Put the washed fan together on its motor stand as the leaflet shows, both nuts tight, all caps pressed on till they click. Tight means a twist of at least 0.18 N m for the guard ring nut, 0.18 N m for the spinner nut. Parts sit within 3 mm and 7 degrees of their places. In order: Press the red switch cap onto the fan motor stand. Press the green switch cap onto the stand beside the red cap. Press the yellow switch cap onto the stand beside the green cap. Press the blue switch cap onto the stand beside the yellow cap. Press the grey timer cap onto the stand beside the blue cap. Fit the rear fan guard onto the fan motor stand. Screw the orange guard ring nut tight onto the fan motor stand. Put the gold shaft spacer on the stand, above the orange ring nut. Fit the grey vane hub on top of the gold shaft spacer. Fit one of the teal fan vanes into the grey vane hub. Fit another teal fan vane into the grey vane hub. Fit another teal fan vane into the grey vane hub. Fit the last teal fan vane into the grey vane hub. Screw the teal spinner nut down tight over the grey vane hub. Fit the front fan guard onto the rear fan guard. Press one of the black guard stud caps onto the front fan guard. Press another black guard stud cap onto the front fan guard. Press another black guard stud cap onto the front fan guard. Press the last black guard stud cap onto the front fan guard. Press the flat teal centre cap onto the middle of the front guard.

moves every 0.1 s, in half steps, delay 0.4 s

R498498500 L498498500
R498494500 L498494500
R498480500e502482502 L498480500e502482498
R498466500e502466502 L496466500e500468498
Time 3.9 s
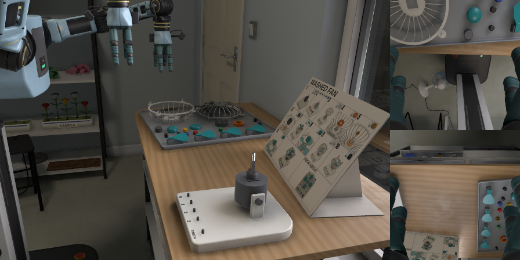C520 R447532492500600500474500597112t519434631i519566631m481566631r481434631e411478424 L468553581500600500526500403112t519566631i519434631m481434631r481566631e403513619

R496458500e502456502 L496458500e500458500
R496466500e504464502 L496466502e500466500
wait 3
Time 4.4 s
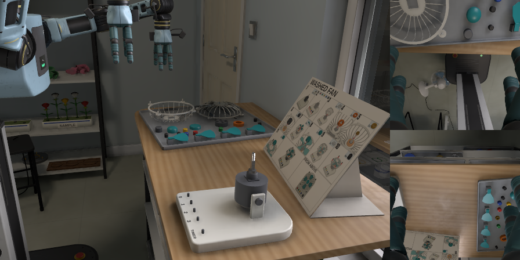C520 R447530492500600500474500597112t519434631i519566631m481566631r481434631e411476424 L468550581500600500526500403112t519566631i519434631m481434631r481566631e403511619

L498498500
hold
hold
B502498497
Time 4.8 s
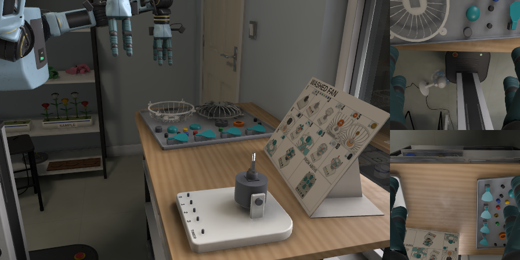C520 R447526492500600500474500597112t519434631i519566631m481566631r481434631e411472424 L468546581500600500526500403112t519566631i519434631m481434631r481566631e403507619

B508494488
B516486474
R504502496 B525478460
B532471447
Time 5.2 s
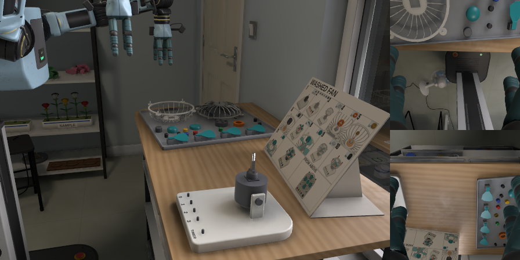C520 R447526492500600500474500597112t519434631i519566631m481566631r481434631e411472424 L468546581500600500526500403112t519566631i519434631m481434631r481566631e403507619

B539465437
B543460429
B546456424
B547455420
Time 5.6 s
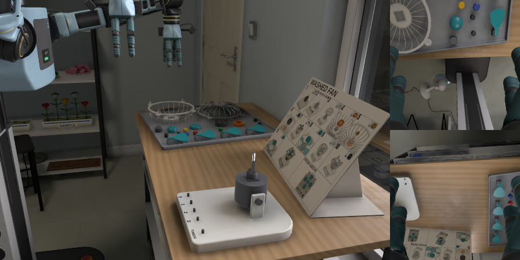C520 R453526480500600500482500598112t519434631i519566631m481566631r481434631e412471417 L481546567500600499518499402112t519566631i519434631m481434631r481566631e416507611

B547455420
B546456423
B543459428
B539464436
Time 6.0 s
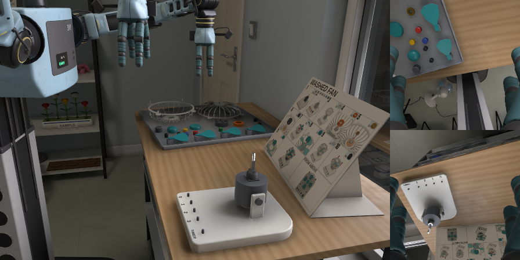C520 R465526447500600500502500600112t519434631i519566631m481566631r481434631e412471395 L510547526500600500498500400112t519566631i519434631m481434631r481566631e453507585

B532471446
B525478459
B517485472
B509493487
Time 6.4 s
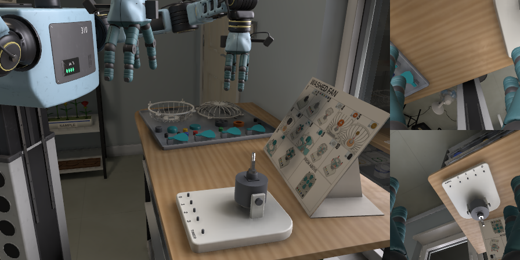C520 R469526409500600500524500597112t519434631i519566631m481566631r481434631e405472370 L530547477500600500476500403112t519566631i519434631m481434631r481566631e488507547

hold
hold
hold
hold
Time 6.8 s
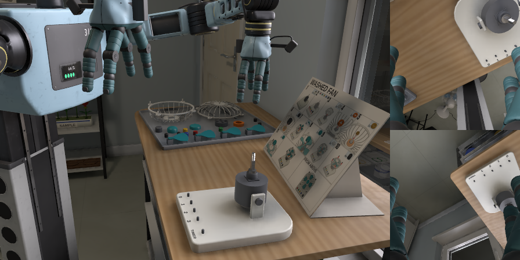C520 R468526391500600501534500594112t519434631i519566631m481566631r481434631e400471357 L536546452500600501466500406112t519566631i519434631m481434631r481566631e504507523

hold
R498500496 L490502523502490504500t500490500i500510500m500510500r500490500
R496498500500498500500 L477506554501478506500t500488500i500512500m500512500r500488500
R492498499500494500500 L462510595503464512500t500489500i500512500m500512500r500488500
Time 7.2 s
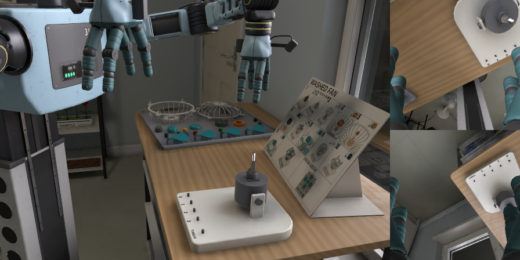C520 R468526392500600500534500594112t519434631i519566631m481566631r481434631e400471357 L536546453500600500466500406112t519566631i519434631m481434631r481566631e505507521

R490498497500490500500 L451514624502452516500t500489500i500511500m500511500r500489500
R489498489500488500500 L446518643504444520500t500489500i500511500m500511500r500489500
R488500483500484500500 L443520653502438524500t500489500i500511500m500511500r500489500
R486500479498482500500 L440526657502436524500t500489500i500511500m500511500r500489500
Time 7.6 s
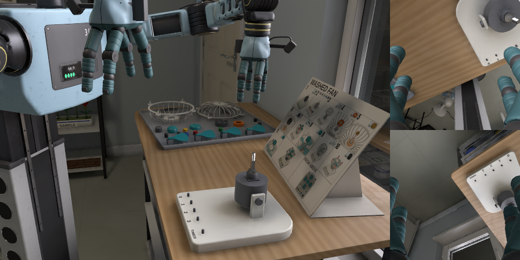C520 R468526391500600500534500594112t519434631i519566631m481566631r481434631e400472356 L535547457498600501472500404097t519556631i519443631m481443631r481557631e505507524

R484500476498478500500 L440530657499436526500t500489500i500511500m500511500r500489500
R482498474498476500500 L442538657498438524500t500489500i500511500m500511500r500489500
R481498472500474500500 L442546655496438524500t500488500i500511500m500511500r500489500
R479498468500472500500 L445556653494440523500t500488500i500512500m500512500r500488500
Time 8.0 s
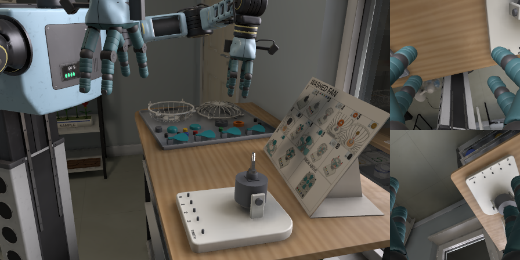C520 R467526389500600501527499596112t519434631i519566631m481566631r481434631e398473355 L527550477489599499500499400073t519544631i519455631m481455631r481545631e501510542

R477500466500472500500 L445564651494440523500t500493500i500512500m500512500r500488500
R477500466498472500500 L447572647492442521500t500494500i500506500m500506500r500494500
R478500464498470500500 L447578645492442519500i500506499m500506499r500494499
R477500466498470500500 L449586644490444517500t500493499i500508498m500508498r500492498
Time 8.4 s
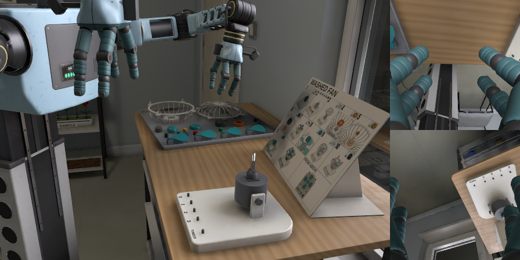C520 R464526385500600501515500599112t519434631i519566631m481566631r481434631e396476353 L519556501479597492532499405047t519530631i519467632m481467632r481533632e488515564

R479500466500472500500 L450590642488446515500t500498499i500502499m500502499r500498499e373498548
R479500468500474500500 L452594640489446513500i500501500m500501500r500499500e382498534
R481500470500476500500 L452594638487446513500e393498524
R482500474498476500500 L455592630487450511500t500501501
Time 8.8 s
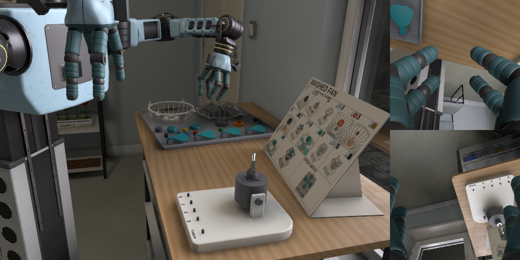C520 R461526380500600501500499600112t519434631i519566631m481566631r481434631e392481350 L511567523472594479559499419031t519523631i519476631m481476631r481524631e468517579

R484500476498478500500 L458586618489456509500
R486500481498482502500 L467574591493466505500
R488500483500486502500 L476560564496476504500
R491500487500490500500 L484540537
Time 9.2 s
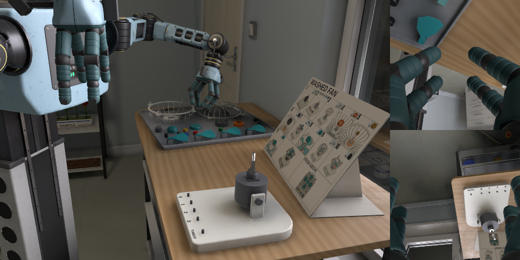C520 R458526375500600501486499599112t519434631i519566631m481566631r481434631e389486347 L504581543473590464580500440027t519521631i519478631m481478631r481522631e449517586

R493500489500494500500
hold
hold
hold
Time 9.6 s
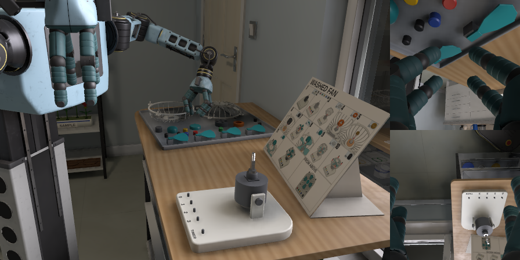C520 R457526372500600500476500597112t519434631i519566631m481566631r481434631e387488346 L500592557477587455589500455028t519522632i519478631m481478631r481522631e441516587

hold
hold
hold
R494498499 L498498498
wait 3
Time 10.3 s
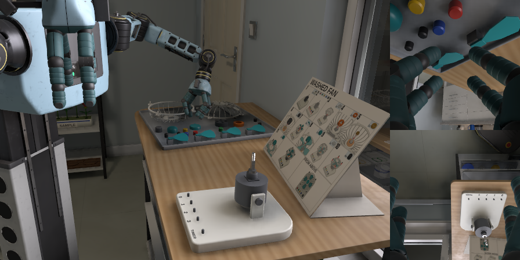C520 R456526371500600500474500597112t519434631i519566631m481566631r481434631e387489345 L499594559478587455590500456028t519522632i519478631m481478631r481522631e441516587

hold
L498518500
L498540502
L498566502
L498580502
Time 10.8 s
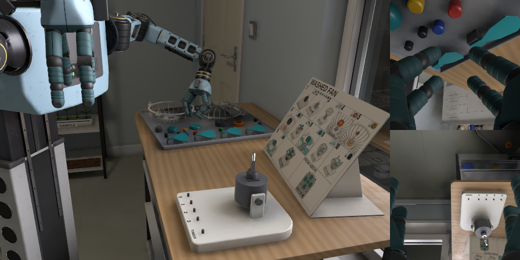C520 R456526371500600500474500597112t519434631i519566631m481566631r481434631e386490345 L499594558478587455590500456028t519522632i519478631m481478631r481522631e441516587

L496576502
L496564504
L498540502
hold
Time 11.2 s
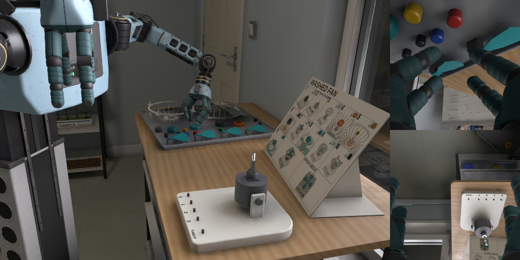C520 R456526371500600500474500597112t519434631i519566631m481566631r481434631e386490345 L499600558477586455590501456028t519522632i519478631m481478631r481522631e443517587

hold
L498502500
hold
hold
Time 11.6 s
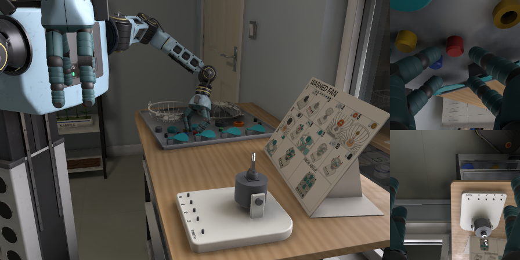C520 R456526371500600500474500597112t519434631i519566631m481566631r481434631e386490345 L499610559477586455590501456028t519522632i519478631m481478631r481522631e449518586

L498500500t500494499i500505500m500505500r500495500
hold
Lt500494499
Lt500495500i500505500m500505500r500495500
Lt500496500i500505500m500505500r500495500
L498500500t500501500i500499500
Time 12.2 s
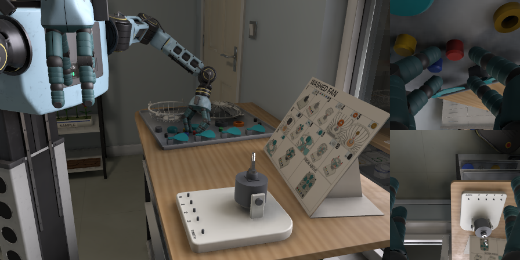C520 R456526371500600500474500597112t519434631i519566631m481566631r481434631e386490345 L499611559478587455590500456026t519521631i519478631m481478631r481522631e449518586

Li500499500m500505500r500495500
Lm500505500r500495500
hold
Lm500505500r500495500
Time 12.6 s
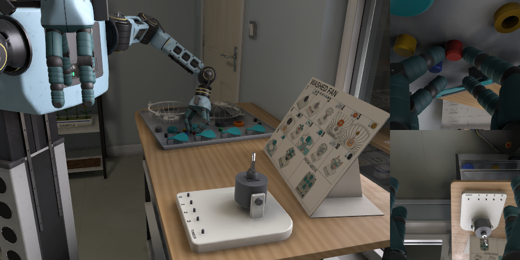C520 R456526371500600500474500597112t519434631i519566631m481566631r481434631e386490345 L499611559478587455590500456016t519515631i519483631m481484631r481516631e449518586

Lm500505500r500495500
Lm500505500
Lt500499500i500504499m500502499r500498499
Lt500494498i500510496m500508496r500492496
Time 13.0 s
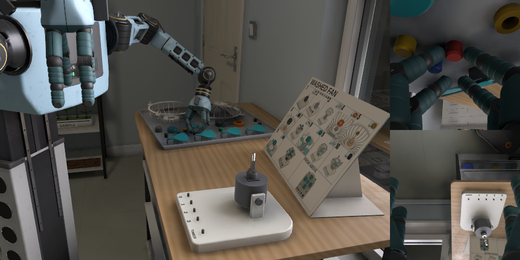C520 R456526371500600500474500597112t519434631i519566631m481566631r481434631e386490345 L499611559478587455590500456018t519516631i519482631m481490631r481510631e449518586

L498494500t500496500i500506500m500503500r500497500
L498474500t500499499i500502499m500503499r500497499e480500502
L496450496t500495498i500508497m500509496r500492496e469496505
L496436476500502500500t500491496i500515493m500515492r500485492e465496505
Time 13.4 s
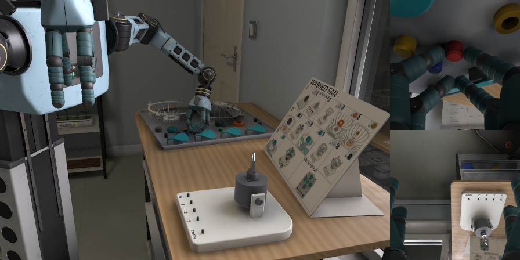C520 R456526371500600500474500597112t519434631i519566631m481566631r481434631e386490345 L499611559478587455590500456018t519516631i519482631m481493631r481507631e449518586

L495432447500508500500t500490496i500516493m500516491r500484491e473496505
L493442407500514500500i500515494r500485492
L493452373500520500500m500515492
L491462346498522500500
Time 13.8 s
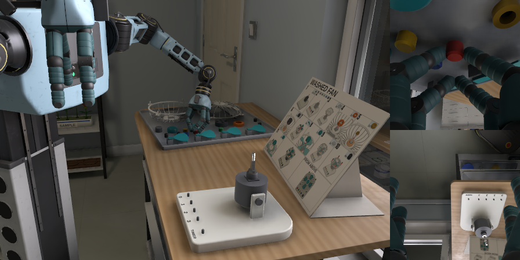C520 R456526371500600500474500597112t519434631i519566631m481566631r481434631e386490345 L499608559478587455590500456015t519515630i519484631m481494631r481506631e448518586

L490470334498524500500
L489476328498524500500
L489482326498526500500
L487486324498526500500
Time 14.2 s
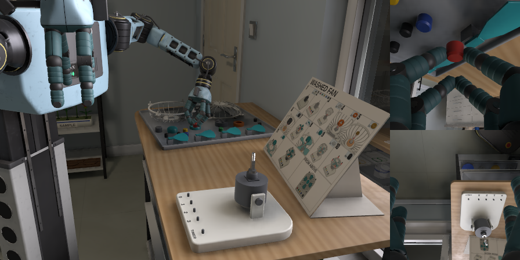C520 R456526371500600500474500597112t519434631i519566631m481566631r481434631e387490345 L499599548476587457587500451013t519514630i519485630m481495630r481506630e445517587

L487488324498526500500
L489492324498524500500
L489494324498524500500e635520417
L490498322498524500500e637516397
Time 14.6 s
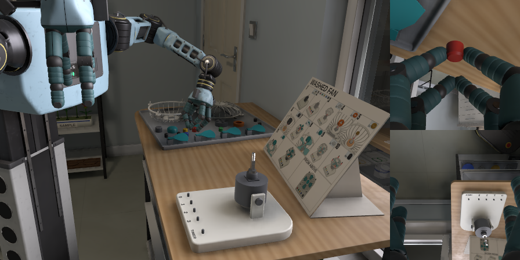C520 R456526371500600500474500597112t519434631i519566631m481566631r481434631e387490345 L498595523471587461580500441013t519514630i519485630m481495630r481506630e455518584

L490498322498526500500
L489502324498526500500
L489504324498526500500
L489508324498524500500
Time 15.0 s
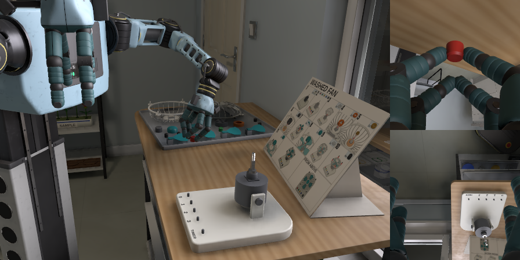C520 R456526371500600500474500597112t519434631i519566631m481566631r481434631e386490345 L496594497465587465572501430013t519514630i519485630m481495630r481506630e474522576

L489508326498524500500
L488510336498522500500
L489514352498520498500
L491520387496514498500e520514379
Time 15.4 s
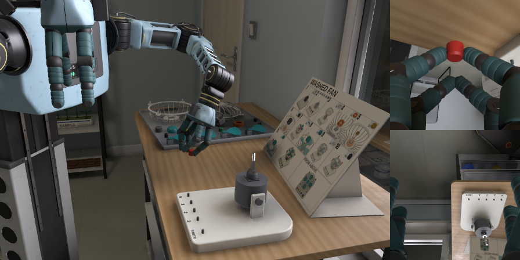C520 R456526371500600500474500597112t519434631i519566631m481566631r481434631e386490345 L495594470460587470561501421013t519514630i519485630m481495630r481506630e494525556

L494524423496510498500e509514414
L496520459
hold
hold
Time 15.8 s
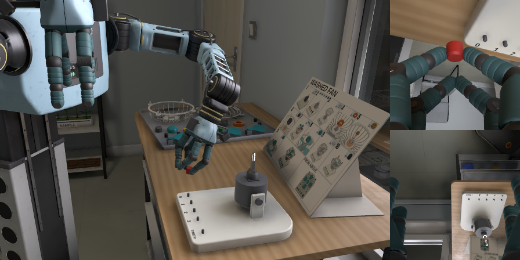C520 R456526371500600500474500597112t519434631i519566631m481566631r481434631e386490345 L494596445456587476551502414013t519514630i519485630m481495630r481506630e503529532

L500502500
hold
hold
hold
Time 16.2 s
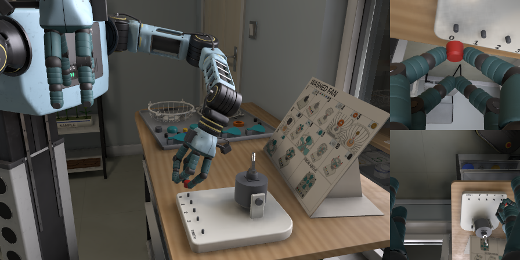C520 R456526371500600500474500597112t519434631i519566631m481566631r481434631e386490345 L493599436456587477547501412013t519514630i519485630m481495630r481506630e504530521

hold
L500500504
L499500506
hold
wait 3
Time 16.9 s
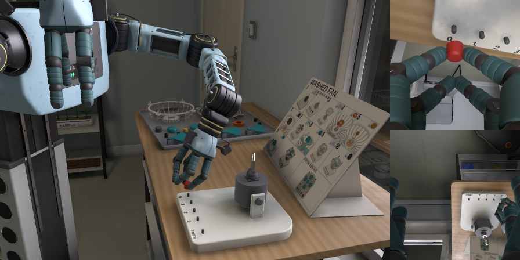C520 R456526371500600500474500597112t519434631i519566631m481566631r481434631e386490345 L493599435456587477547500412013t519514630i519485630m481495630r481506630e504530521

L500506504
L502512504500500502500
L501518506
L502520504
L500518504
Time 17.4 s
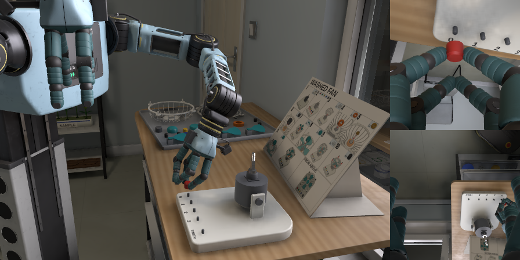C520 R456526371500600500474500597112t519434631i519566631m481566631r481434631e386490345 L493599436456587477547500412013t519514630i519485630m481495630r481506630e504530521

L500516502
L498514502
L498514502
L498510502
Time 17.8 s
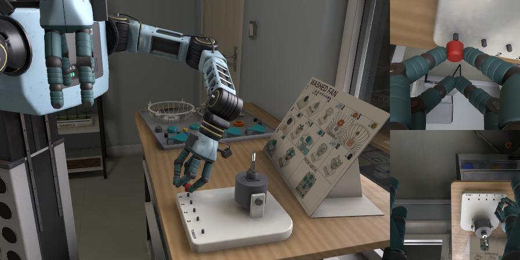C520 R456526371500600500474500597112t519434631i519566631m481566631r481434631e386490345 L493602436455586477547500412013t519514630i519485630m481495630r481506630e504532521

hold
hold
hold
hold
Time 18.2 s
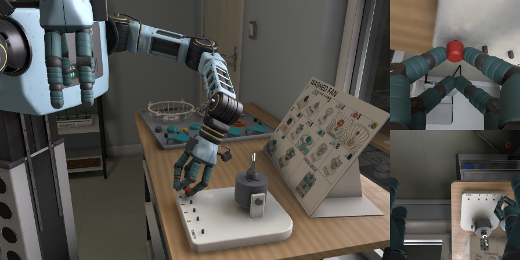C520 R456526371500600500474500597112t519434631i519566631m481566631r481434631e386490345 L493604436455586477547500412013t519514630i519485630m481495630r481506630e504533521

L500502502t500484493i500525488m500525485r500475485
L500504502t500475486i500537476m500536472r500464472
L498508502t500473485i500539474m500538469r500462469
L498510504i500538473m500537468
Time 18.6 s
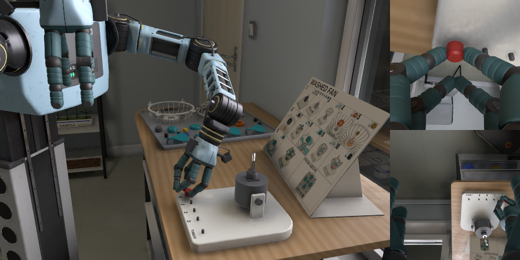C520 R456526371500600500474500597112t519434631i519566631m481566631r481434631e386490345 L493605436455586477547500412013t519514630i519485630m481495630r481506630e504533520

L498514504i500539473
L500516504
L500516504
L500514504
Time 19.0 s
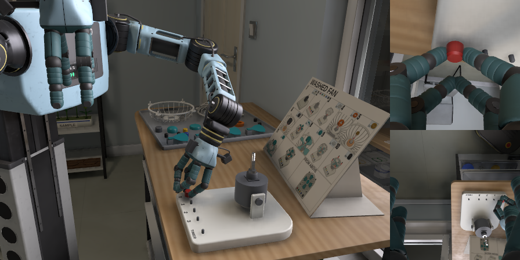C520 R456526371500600500474500597112t519434631i519566631m481566631r481434631e386490345 L493606436455586477547500412011t519513629i519486630m481496630r481505630e504534520

L500504504
L500496504
L500494504
hold
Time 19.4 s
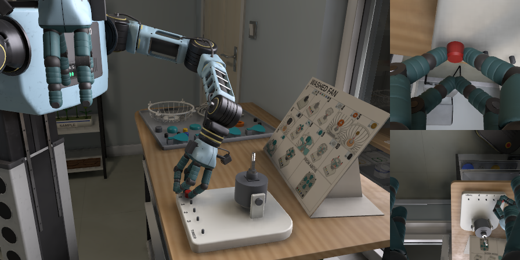C520 R455526371500600500474500597112t519434631i519566631m481566631r481434631e386490345 L493606436455586477547500412011t518514629i519486630m481496630r481505630e504534520

hold
hold
Lt500486494i500522489m500521487r500479487
Lt499500500i500499500m500501500r500501500
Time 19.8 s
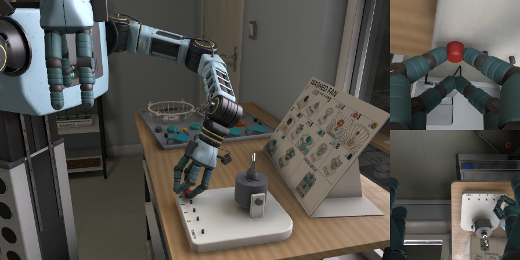C520 R456526371500600501474499597112t519434631i519566631m481566631r481434631e386490345 L493606436455586477547501412011t518514629i519486630m481496630r481505630e504534520

Lt500502500i500498500m500498500r500502500
Lt500504500i500496500m500496500r500504500
Lt500507500i500493500m500487500r500512500
Lt500509500i500492500m500486500r500513500
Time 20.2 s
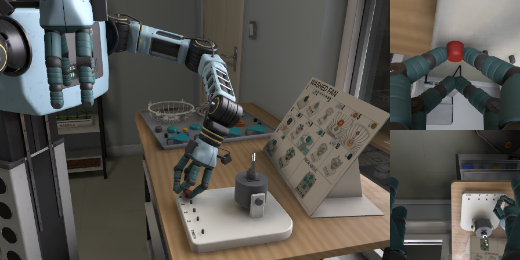C520 R456526371500600500474500597112t519434631i519566631m481566631r481434631e386490345 L493606436455586477547500412012t519514630i519486630m481495630r481505630e504534520

Lt500506500i500497500
Lt500500501i500499501m500493500
L498486502t500497501r500503500
L498464502
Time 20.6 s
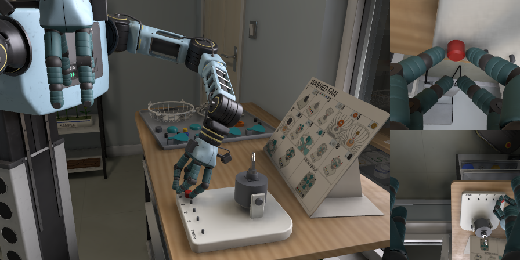C520 R456526371500600500474500597112t519434631i519566631m481566631r481434631e386490345 L493605436455586477547500412023t518520630i519481630m481488631r481513631e504534521

L502446516500494498500
L508444543500486498500
L516450578502472498500
L525462615502460498500
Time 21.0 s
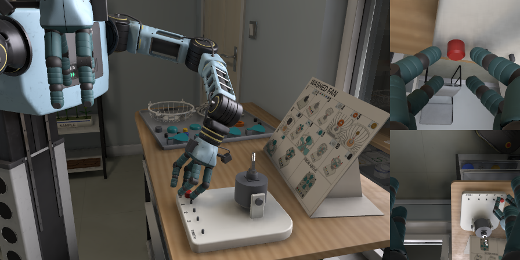C520 R456526371500600500474500597112t519434631i519566631m481566631r481434631e386490345 L493605436455586477547500412028t518522631i519478631m481479631r481521631e504533521

L532472642502450496500
L536482660504444496500
L538488667504440496500
L537492669506440497500
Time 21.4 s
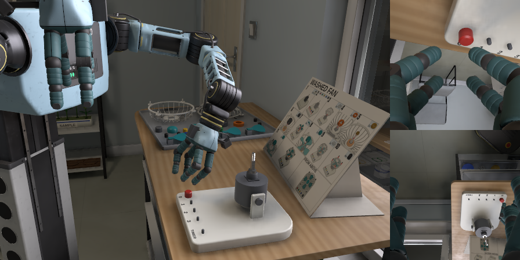C520 R456526371500600501474499597112t519434631i519566631m481566631r481434631e386490345 L495597442459587473554500416027t518521631i519478631m481479631r481521631e504529528

L537496669506440499500
L537500669506440499500
L539504671508440499500
L539506671508440499500
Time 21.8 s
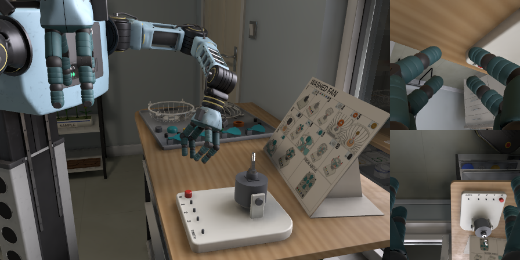C520 R456526371500600501474499597112t519434631i519566631m481566631r481434631e386490345 L501594465470588464576499435027t518521631i519478631m481479631r481521631e496525552

L541508673508438499500
L541512671508438499500
L541516673508438499500
Re500498500 L541518673508440499500e410492531
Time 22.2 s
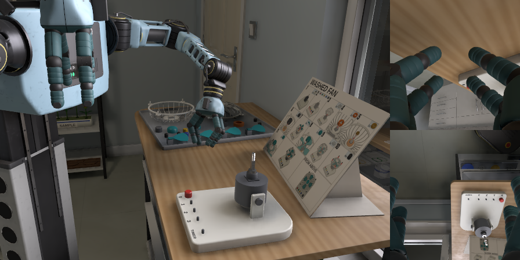C520 R456526371500600501474499597112t519434631i519566631m481566631r481434631e386490345 L508594490483590459593500462027t518521631i519478631m481479631r481521631e479522572

L541522673508440501500e421496522
L541524673508440501500
L541526673508438501500
L541528673510438501500
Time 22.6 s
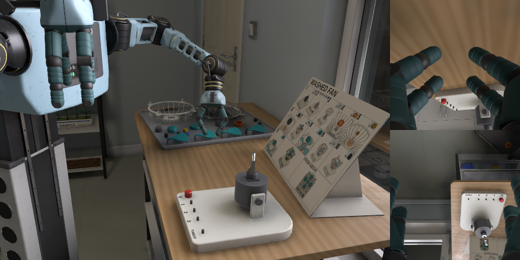C520 R456526371500600500474500597112t519434631i519566631m481566631r481434631e386490345 L515595516497591458600500493027t518521631i519478631m481479631r481521631e461519582

L539528669508440503500
L536528658508446503500
L529528634506454503500e504506496
L520530599506466501500
